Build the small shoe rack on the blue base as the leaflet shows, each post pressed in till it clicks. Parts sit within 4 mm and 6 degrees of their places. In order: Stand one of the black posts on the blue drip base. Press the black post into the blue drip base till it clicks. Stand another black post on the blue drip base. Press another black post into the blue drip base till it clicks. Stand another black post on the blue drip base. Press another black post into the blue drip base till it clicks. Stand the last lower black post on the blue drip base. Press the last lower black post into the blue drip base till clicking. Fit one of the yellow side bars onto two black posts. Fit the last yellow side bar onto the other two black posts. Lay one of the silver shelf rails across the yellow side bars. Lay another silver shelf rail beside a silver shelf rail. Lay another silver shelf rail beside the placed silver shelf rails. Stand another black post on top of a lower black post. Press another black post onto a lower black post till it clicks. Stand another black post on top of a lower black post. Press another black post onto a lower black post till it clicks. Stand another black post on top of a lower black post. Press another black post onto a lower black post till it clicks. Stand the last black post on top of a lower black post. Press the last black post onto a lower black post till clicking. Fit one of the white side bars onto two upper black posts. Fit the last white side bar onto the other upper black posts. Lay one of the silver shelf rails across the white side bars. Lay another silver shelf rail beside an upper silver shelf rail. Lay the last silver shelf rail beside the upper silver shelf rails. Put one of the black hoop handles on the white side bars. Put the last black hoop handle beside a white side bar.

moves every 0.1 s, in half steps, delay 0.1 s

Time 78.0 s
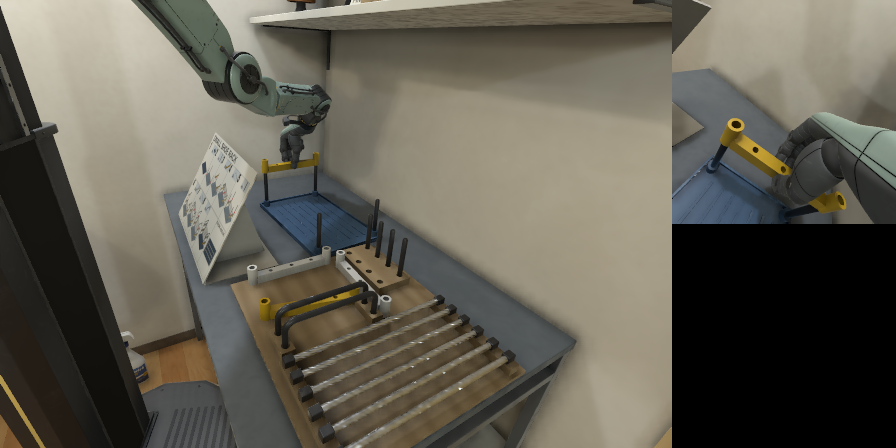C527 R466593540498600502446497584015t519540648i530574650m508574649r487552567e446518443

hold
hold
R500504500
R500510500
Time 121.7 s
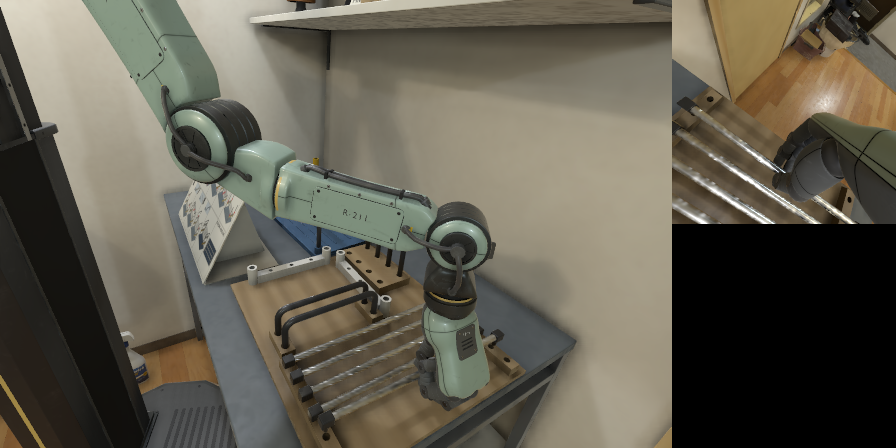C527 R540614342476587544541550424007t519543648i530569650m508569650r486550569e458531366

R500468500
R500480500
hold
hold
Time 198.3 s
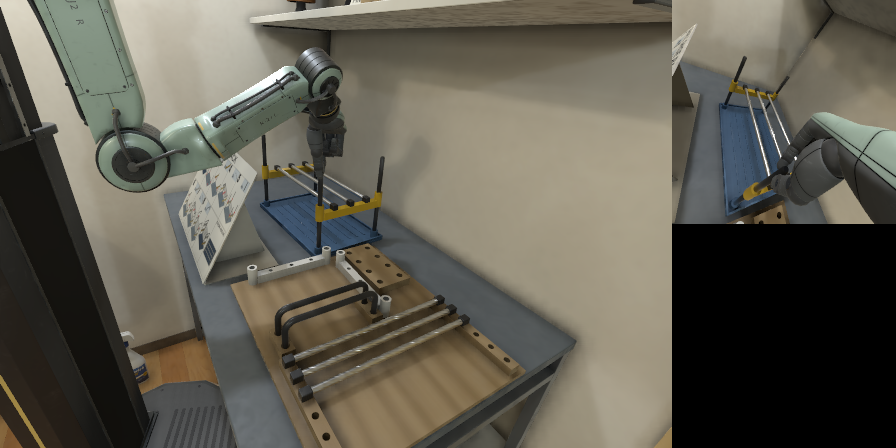C527 R494568451501600505520495598004t519539648i522568650m508555575r487551567e418544387

Rt500495500i499505500m500500501r500500501
Rt501493500i499510499m500500502r500498506
Ri499509500m500499505r500497508
Rt500498500m500498509r500497508
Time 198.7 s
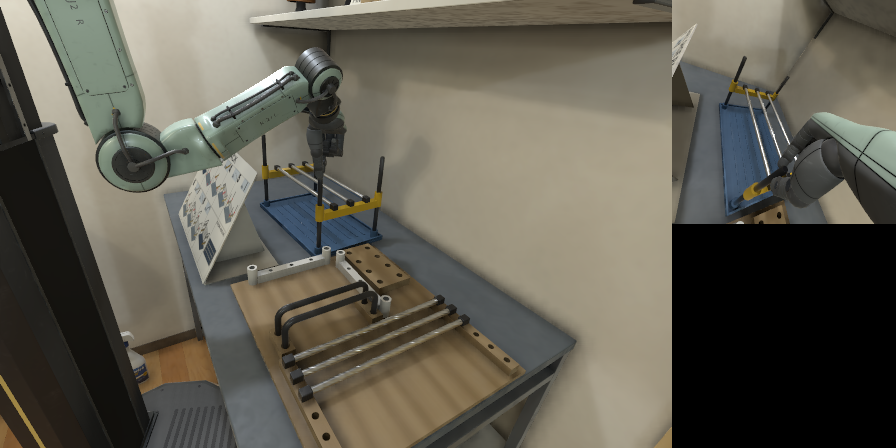C527 R494568451501600505520495598012t519533648i521575650m508554577r487550571e418544387

Rt500501500m500499505r500500506
Rm500498506r500501504
R500492500m500499505r500501503
R500480500
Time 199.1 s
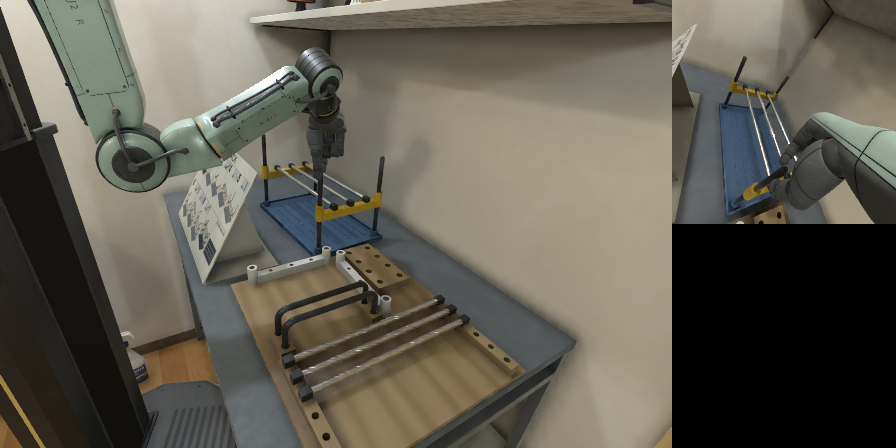C527 R494568451501600505520495598014t520533648i521579650m508552584r487548578e418544387

R501472498
R501472494m500501502
R497476486
R496484479
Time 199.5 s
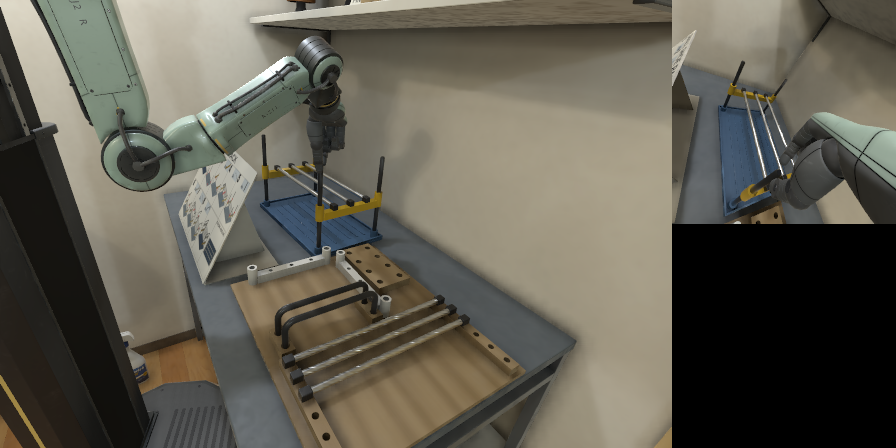C527 R494563450501600505520495598013t520533648i521579650m508552588r487549580e420544387

R496492474
R497498477
R498504484
R499508493
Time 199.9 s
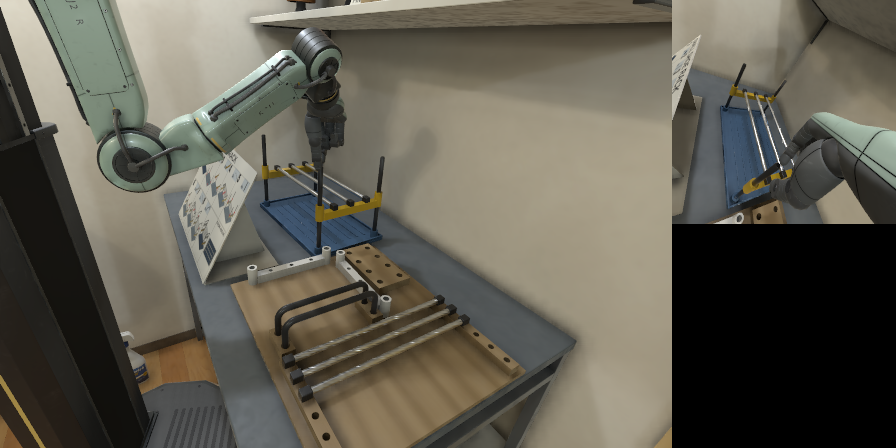C527 R493561445501600505520495598013t520533648i521579650m508552589r487549580e419544386

R499512497
R500512500
R500516500
R501522498
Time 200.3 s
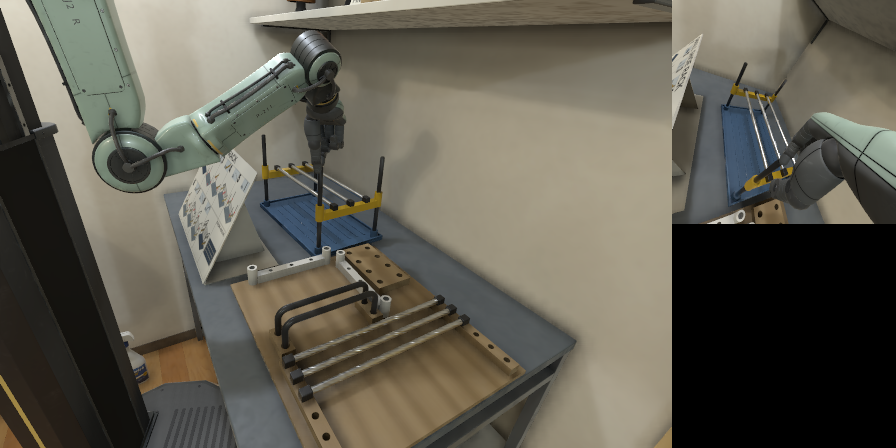C527 R493562444502600505520494598013t520533648i521578650m508552589r487549580e418544386

R499526497
R499530497i499504501
R501530498
R499530497i499505501
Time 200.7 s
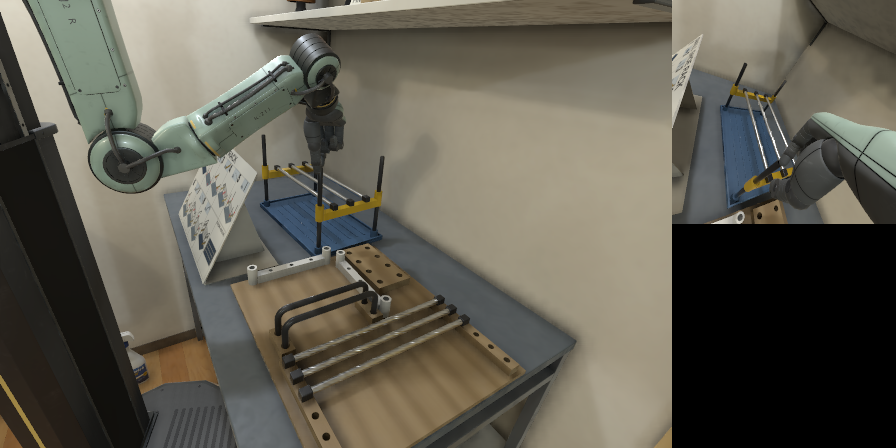C527 R493562444502600507520492598012t520533648i521576649m508552589r487549580e417544386

hold
Ri499505502
hold
R500522500
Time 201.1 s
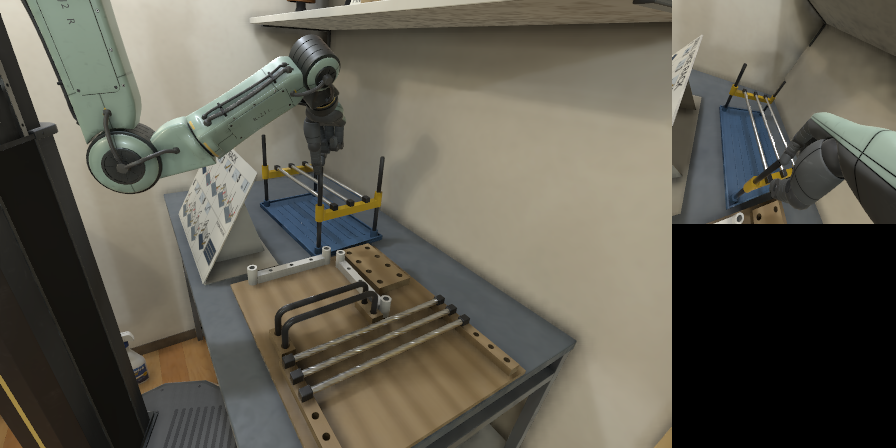C527 R493562444502600508519492598013t520533648i521578649m508552590r487549580e417545385

R500506500i499504502
R501492503
R503480503
R501478503i500499499
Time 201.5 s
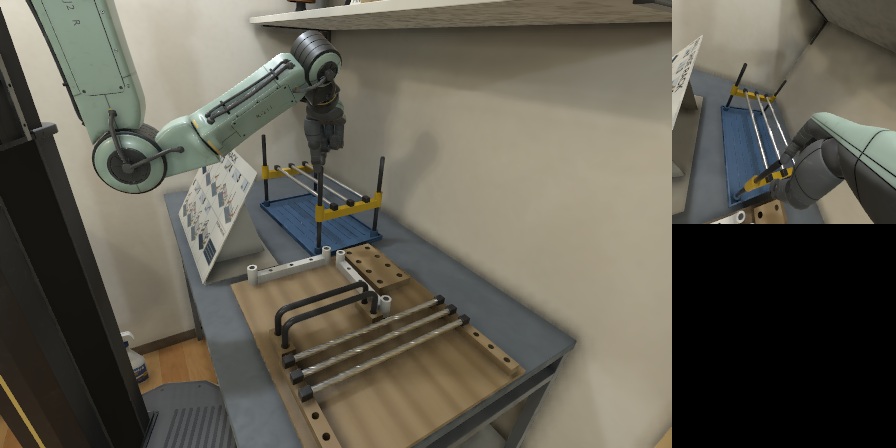C527 R493561444501600506520494598015t520533648i520582651m508552590r487549580e418545386

R498488499i501497499
hold
R500500500
hold
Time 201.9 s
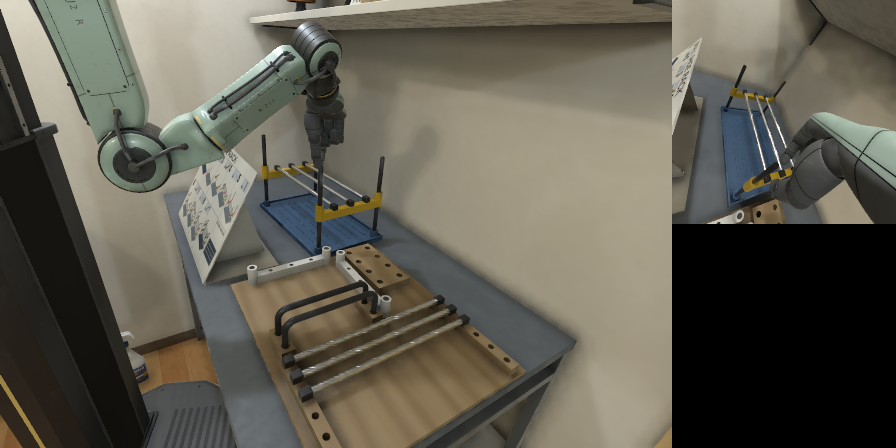C527 R493558444501600505520495598014t520533648i521580650m508552590r487549580e420544386

hold
R500498500
R500490500e502490501
R500478500e500476500
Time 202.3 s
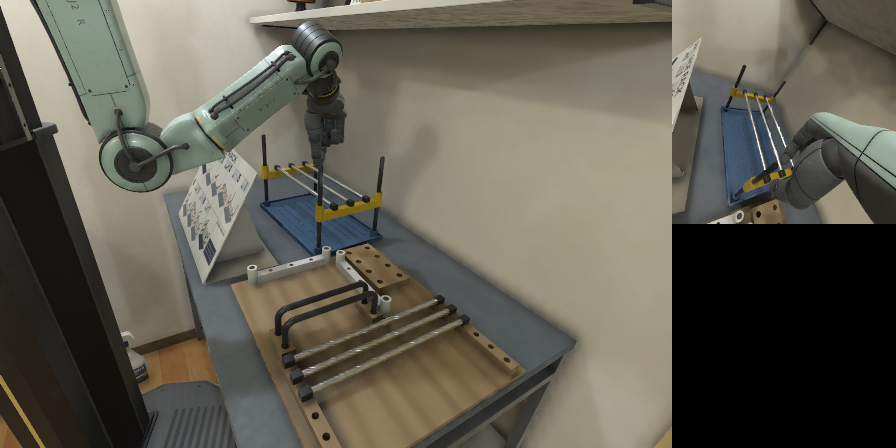C527 R493558444501600505520495598014t520533648i521579650m508552590r487549580e420544387

R500470500e500468500
R500476500e500472500
hold
hold
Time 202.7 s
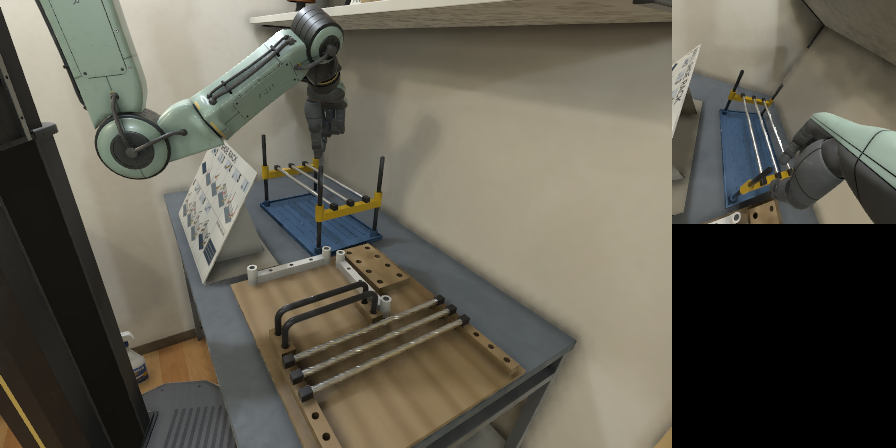C527 R493553444501600505520495598014t520533648i521579650m508552590r487549580e420539387

R500500500
hold
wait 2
Rt500494501i500508501m499500506
Rt499480503i501522503m498506527
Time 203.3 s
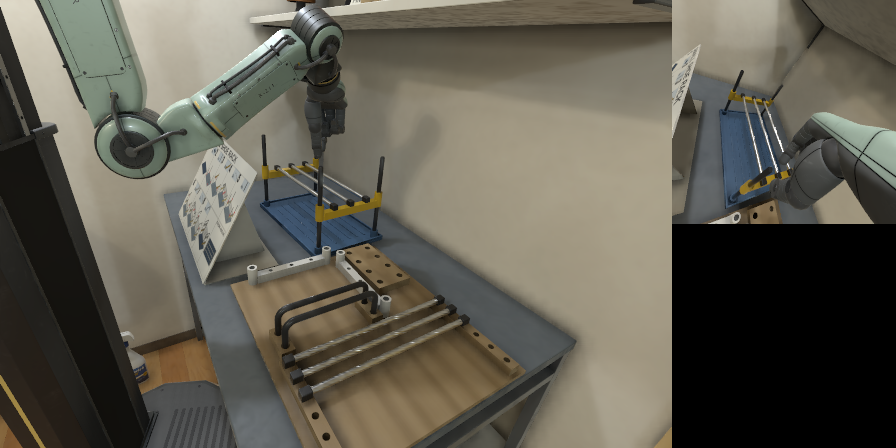C527 R493553444501600505520495598014t520533648i521580650m508552590r487549580e420539387

Rt500464502i505535501m497531551
Rt500461498i509536497m499559552
Rt501472496i508524496m502567532
Rt500486497i505512497m502541508
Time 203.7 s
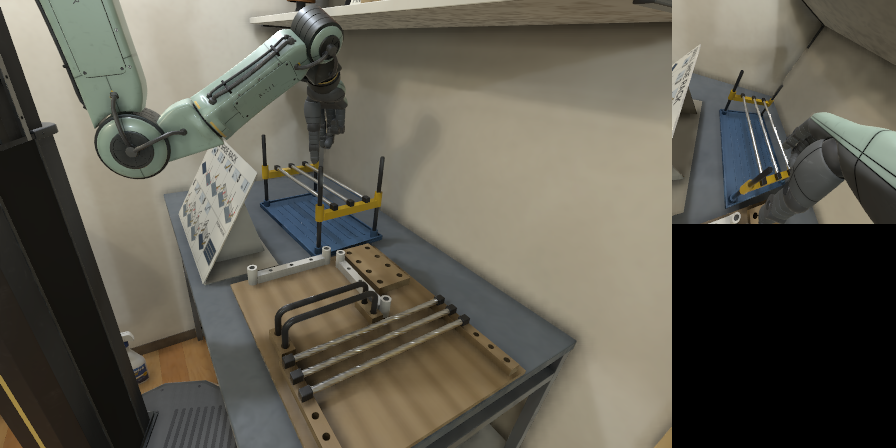C527 R493553444501600505520495598103t519492649i529622650m506605650r487549580e420539387

Ri502504499m502520500
hold
R498498499500498500500
R496494498502494501500
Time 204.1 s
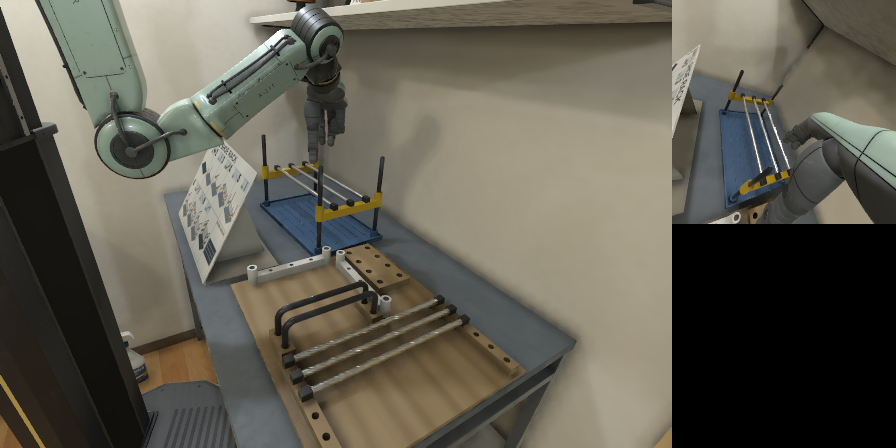C527 R493553444501600505519495598115t519487647i530625649m508625650r487549580e420539387

R495492496502488501500
R489500491502482501500
R480512485504476502500t500506502i500498501m500499500
R472530479504472502500t500510502i500495501m500495500
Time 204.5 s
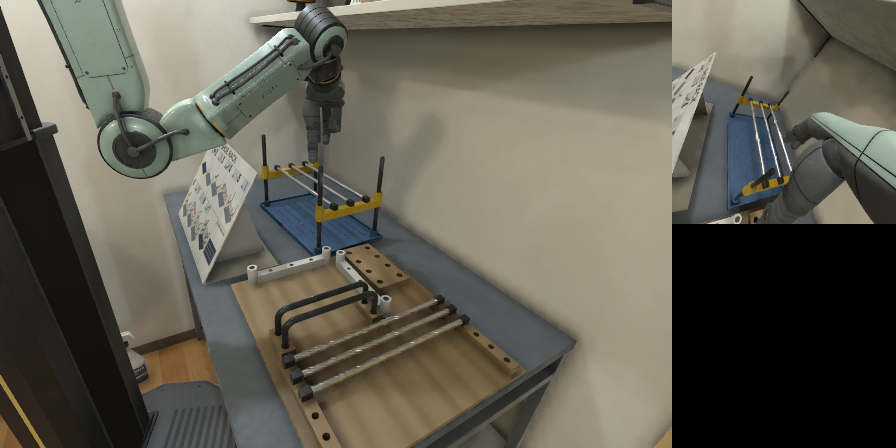C527 R491552443500600506509494599115t519487647i530625649m508625650r487549580e421538387

R467544475504468502500t500513501i500492501m500492500
R469556471504468502500t500512500i500490500m500489500
R474566469504468502500t500509499i500490499m500489499
R479576467500468500500t500508500i500490500m500489500
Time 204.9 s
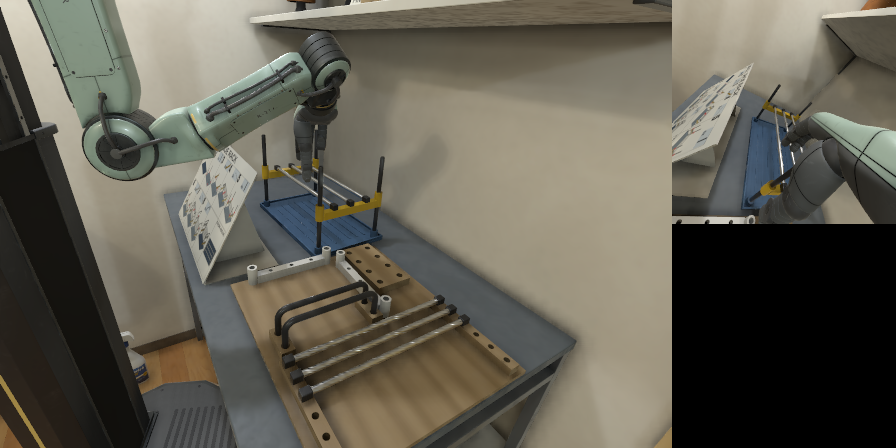C527 R484563437498600509485490598094t520502649i530614650m508615650r487549580e417539385

R486584468498468499500t500509500i500490500m500489500
R491590470496472498500t500510500i500490500m500489500
R491592474496478498500t500510500i500489500m500489500
R488594482494482498500t500509500i500489500m500489500
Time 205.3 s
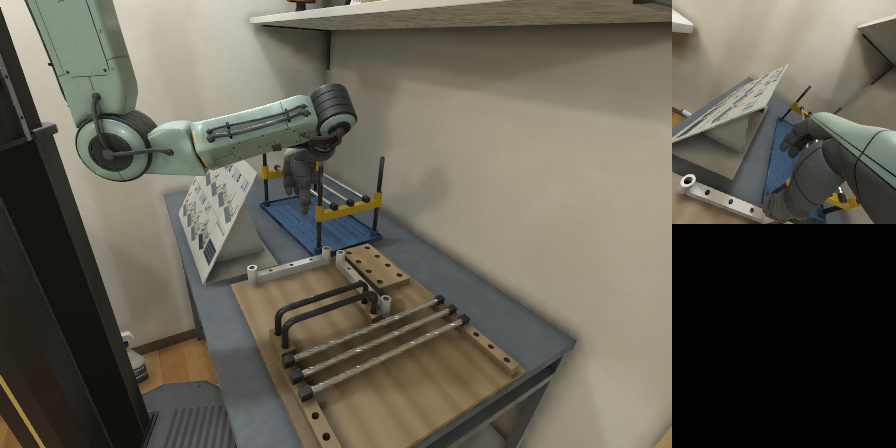C527 R481582431496600508463491592070t519513649i530602650m508601650r487549580e416539384

R489594486493486495500t500509500i500489500m500489500
R487592490493490495500t500509500i500489500m500489500
R486588492493492495500t500509500i500489500m500489500
R489578495495494496500t500509500i500495500m500495500
